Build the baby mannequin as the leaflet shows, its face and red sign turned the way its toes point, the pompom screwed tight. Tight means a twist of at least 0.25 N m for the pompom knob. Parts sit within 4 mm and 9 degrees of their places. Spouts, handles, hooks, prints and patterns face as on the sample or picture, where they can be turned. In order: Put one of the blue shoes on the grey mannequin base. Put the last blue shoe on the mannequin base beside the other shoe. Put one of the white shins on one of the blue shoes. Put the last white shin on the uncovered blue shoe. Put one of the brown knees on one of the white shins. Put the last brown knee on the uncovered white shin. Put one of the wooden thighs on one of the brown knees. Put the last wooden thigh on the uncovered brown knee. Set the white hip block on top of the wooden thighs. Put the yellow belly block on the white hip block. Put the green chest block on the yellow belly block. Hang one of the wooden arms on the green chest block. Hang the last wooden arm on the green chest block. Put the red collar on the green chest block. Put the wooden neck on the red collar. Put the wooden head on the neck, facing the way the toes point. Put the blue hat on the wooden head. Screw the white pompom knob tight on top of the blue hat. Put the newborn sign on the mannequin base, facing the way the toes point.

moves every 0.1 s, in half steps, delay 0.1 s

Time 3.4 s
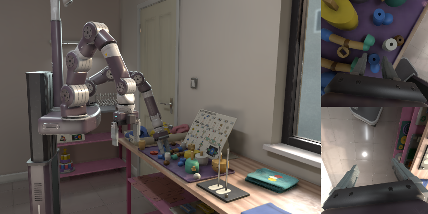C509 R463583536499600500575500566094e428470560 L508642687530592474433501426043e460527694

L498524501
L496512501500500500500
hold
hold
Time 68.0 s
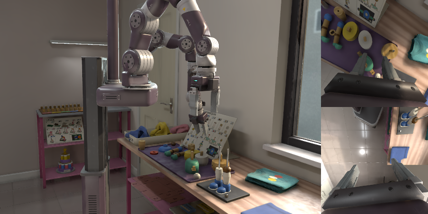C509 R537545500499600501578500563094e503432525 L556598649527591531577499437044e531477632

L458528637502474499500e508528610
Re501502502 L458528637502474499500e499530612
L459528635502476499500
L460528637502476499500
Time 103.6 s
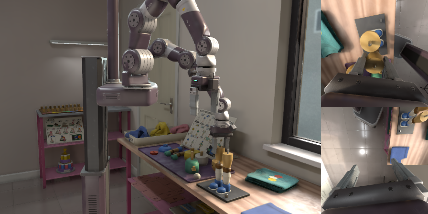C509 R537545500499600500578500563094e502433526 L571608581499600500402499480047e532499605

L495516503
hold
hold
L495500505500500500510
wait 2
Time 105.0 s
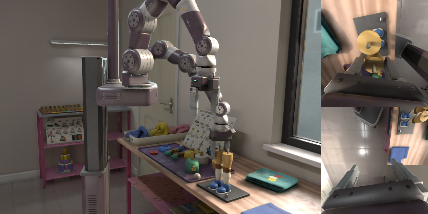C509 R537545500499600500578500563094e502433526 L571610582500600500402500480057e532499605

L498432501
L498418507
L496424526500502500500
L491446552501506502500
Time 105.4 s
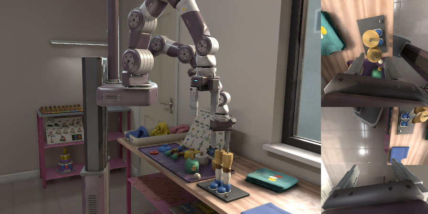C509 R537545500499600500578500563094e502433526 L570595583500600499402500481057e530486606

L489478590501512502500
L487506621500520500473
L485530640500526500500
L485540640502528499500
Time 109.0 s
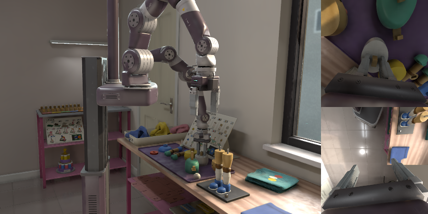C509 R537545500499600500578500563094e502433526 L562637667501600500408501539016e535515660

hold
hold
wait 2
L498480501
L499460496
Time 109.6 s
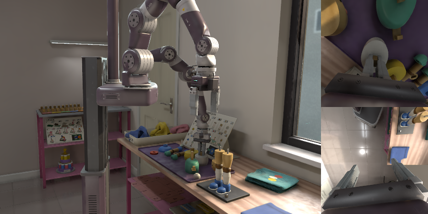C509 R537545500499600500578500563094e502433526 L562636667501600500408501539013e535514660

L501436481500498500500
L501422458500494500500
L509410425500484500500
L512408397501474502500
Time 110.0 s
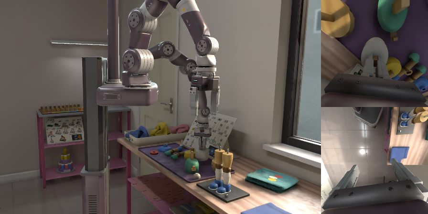C509 R537545500499600500578500563094e502433526 L562623662501600500407501536013e537499654

L514408380499466502500
L513408377498462501500
L512412381498458501500
L513412383498456501500
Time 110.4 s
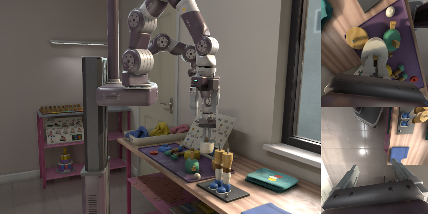C509 R537545500499600500578500563094e502433526 L566604638501600501401501512013e535482637

L514412380498454501500
L515412378498454501500
L515416376498454501500
L516420372498456501500
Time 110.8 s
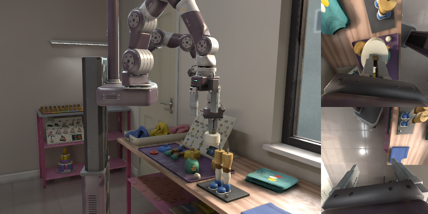C509 R537545500499600500578500563094e502433526 L569587613501600500402501479013e530471622

L517430367498460501500
L517446367498464501500
L514484387500474500500
L510516411499482498500
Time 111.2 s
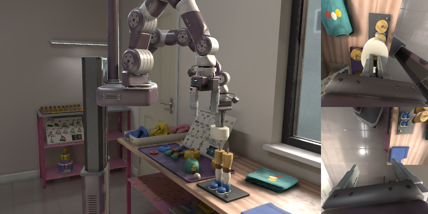C509 R537545500499600500578500563094e502433526 L573575586500600500411500454013e528471609

L504532445498490499500
L502530477
L499518496
L498506501
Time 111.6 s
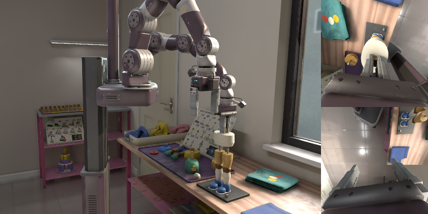C509 R537545500499600500578500563094e502433526 L574581576500600500414500448013e529478604

hold
hold
hold
hold
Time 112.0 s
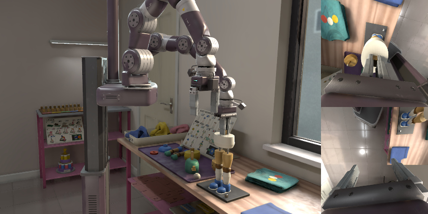C509 R537545500499600500578500563094e502433526 L574581576501600499414500448013e529478604

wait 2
L497496503
hold
L499502502
L501506502499498498500
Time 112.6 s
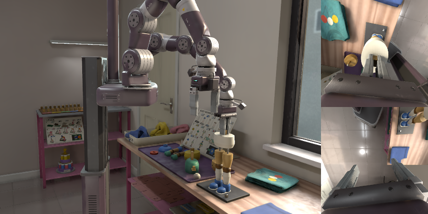C509 R537545500499600500578500563094e502433526 L574581576501600499414500448013e529479604

L499508502
L499508502
L497510503
L498508501498500501500
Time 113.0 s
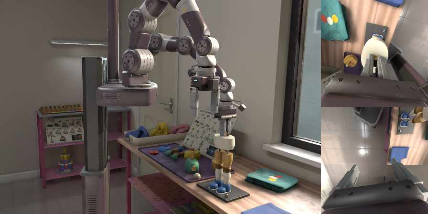C509 R537545500499600500578500563094e502433526 L574584576501600499415501448013e529480604

L496508501
L499508502
L499510502
L499508502
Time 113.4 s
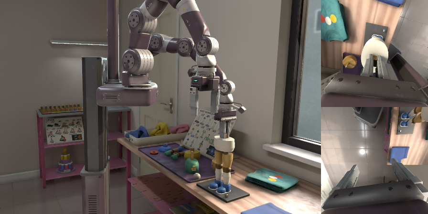C509 R537545500499600500578500563094e502433526 L574586576501600499415500448013e530482604

L497508503
L497508503
L497508503
L498504501
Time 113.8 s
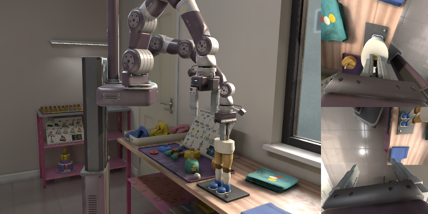C509 R537545500499600500578500563094e502433526 L574589576501600499415500448013e530484604

hold
hold
L497500503500500500511
hold
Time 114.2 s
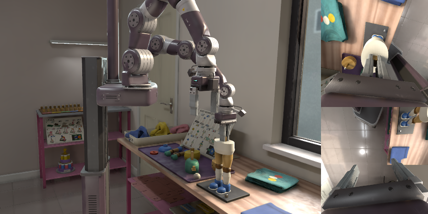C509 R537545500499600500578500563094e502433526 L574589576501600499415500448013e530485603

hold
hold
hold
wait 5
L497482503
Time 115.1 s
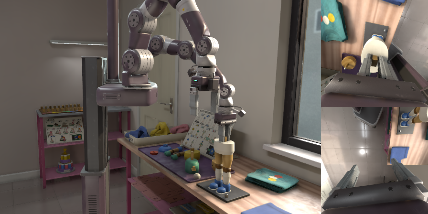C509 R537545500499600500578500563094e502433526 L574589576501600499415500448024e530485603

L497466505
L495452512
L493452527
L486466564
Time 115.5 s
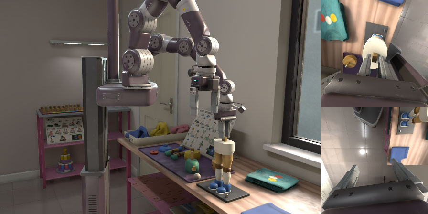C509 R537545500499600500578500563094e502433526 L574582577501600499415500448024e529477605

L478490599500500500513
L474514621
L472530629
L472540629
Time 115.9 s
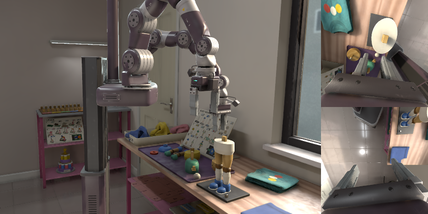C509 R537545500499600500578500563094e502433526 L570582597501600498415500448037e529470617

L470546630
L470552628
Re498500501 L472556627e509532574
Re503498497 L473556625
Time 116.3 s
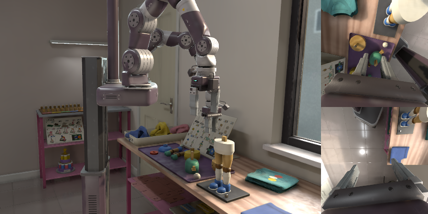C509 R537545500499600500578500563094e502433526 L564592624501600498415500448037e532474632

L473556625
L471558626
L471560626
L471560626504500499500
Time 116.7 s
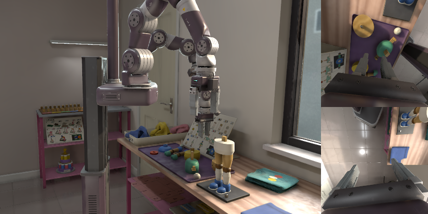C509 R537545500499600501578500563094e503432525 L559604649501600498415500448037e533483650

L473560625
L474558623
L474556623
L477552608
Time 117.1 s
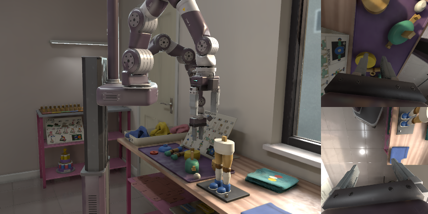C509 R537545500499600500578500563094e503432526 L554616674501600499415500448037e531495669

L480546588
L488536557
L493526529
L497514511
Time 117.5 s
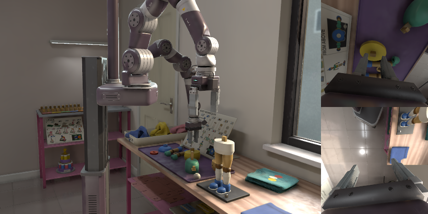C509 R537545500499600500578500563094e503432526 L550625690501600500415500448037e528503677

hold
hold
hold
hold
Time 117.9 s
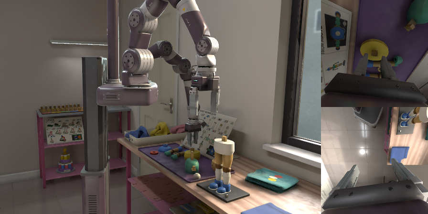C509 R537545500499600500578500563094e503432526 L550626691501600500415501448037e528504678

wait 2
L499500498
hold
L499498498
hold
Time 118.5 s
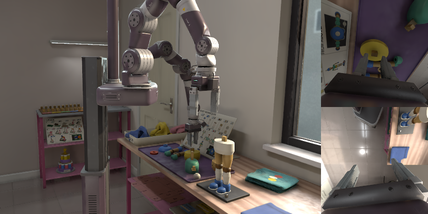C509 R537545500499600500578500563094e503432526 L550627691501600500415501448037e528504677

hold
L498514501500498500500
L498530501500496500500
L498542501500496500500
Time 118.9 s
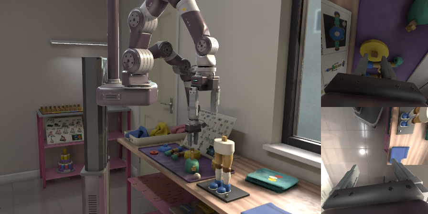C509 R536545500499600500578500563094e503432526 L550630691501600500415501447037e528508677

L500544500
L498538501
L500524500
L498510499
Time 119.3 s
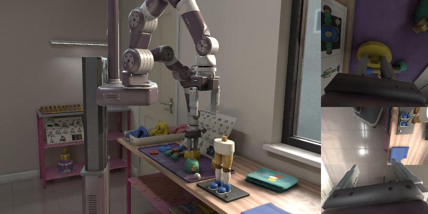C509 R537545500499600500578500563094e503432526 L550638691500600500416500446037e528516677

L498502499
hold
L500498500500500500463
hold
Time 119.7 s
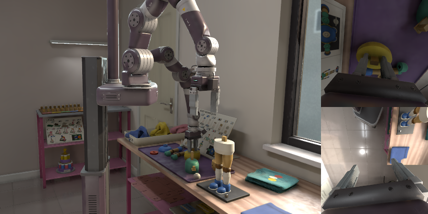C509 R537545500499600500578500563094e503432526 L550638691501600500416501446033e528516677

hold
hold
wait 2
L498480501
L499460498
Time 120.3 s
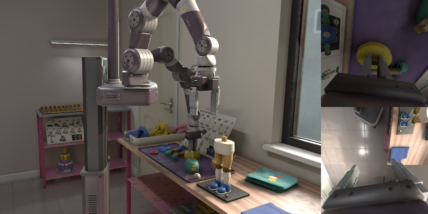C509 R537545500499600500578500563094e503432526 L550637691500600500416501446021e528515677

L502442483500502500500
L504430460500506500500
L512418427500518500500
L519414398500530500500
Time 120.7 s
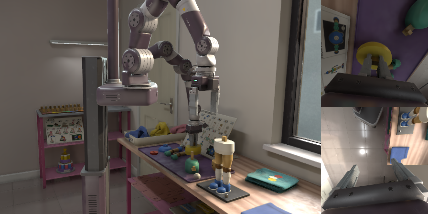C509 R537545500499600500578500563094e503432526 L552623683501600501413501451021e530500672

L521414383498540501500
L522416380498548501500
L523416382498552501500
L521414383499556502500
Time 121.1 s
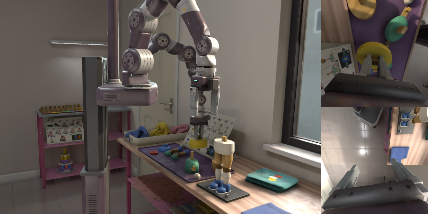C509 R537545500499600500578500563094e503432526 L557606658502600501402502481021e533483654

L519416383499558502500
L521416383498560501500
L521418385498562501500
L523416384498564501500
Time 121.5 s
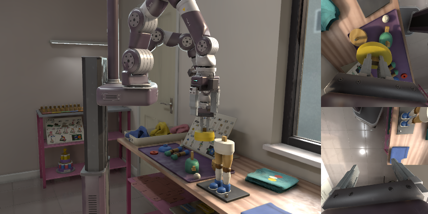C509 R537545500499600500578500563094e503432526 L562589634502600501403501523021e530469637

L521418383499562502500
L521420383499558502500
L524424378498556501500
L525428374498556501500
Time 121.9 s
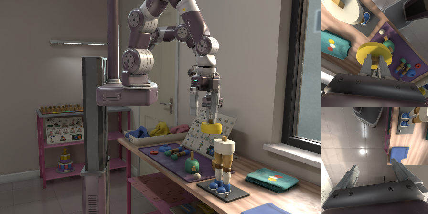C509 R537545500499600500578500563094e503432526 L567573610501600501421500561021e525461623

L524438372498550501500
L527450367498546501500
L523482382498534499500
L518512404498524499500
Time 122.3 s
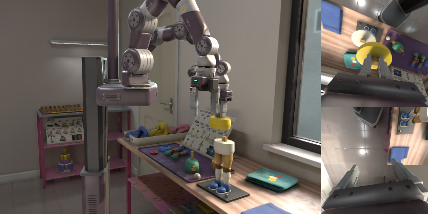C509 R537545500499600500578500563094e503432526 L572563584500600500443500582021e525463610

L509530442498514499500
L504530474
L499520496
L498506501
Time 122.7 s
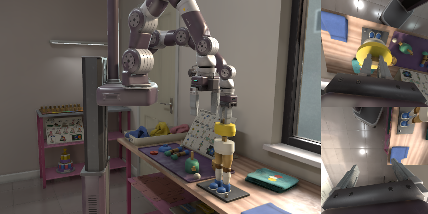C509 R537545500499600500578500563094e502432526 L574569576501600500448501586021e526470605

L498498501500500500500
hold
hold
L499498502
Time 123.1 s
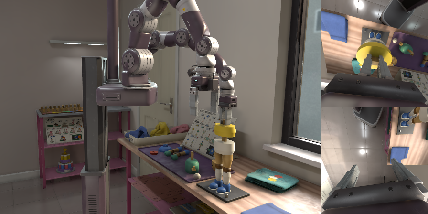C509 R537545500499600500578500563094e503432526 L574569576501600500448501586021e527470605

hold
hold
hold
hold
L497496503
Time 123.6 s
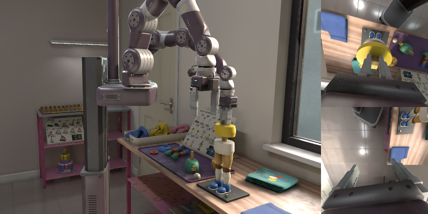C509 R537545500499600500578500563094e503432526 L574569576501600500448501586021e527470605

L495496503
hold
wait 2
L497500503
L497504503
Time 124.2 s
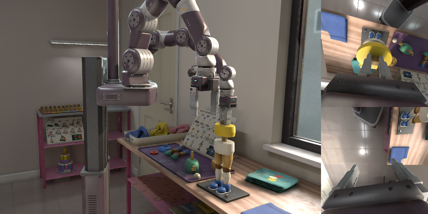C509 R537545500499600500578500563094e503432526 L574569576501600500448501586021e526470605

L496508501
L498510501
L497510503
L497508503
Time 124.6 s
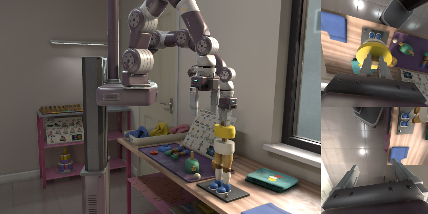C509 R537545500499600500578500563094e503432526 L574572576501600500448501586021e527471605

L497508503
L497510503
L497510503
L499510502
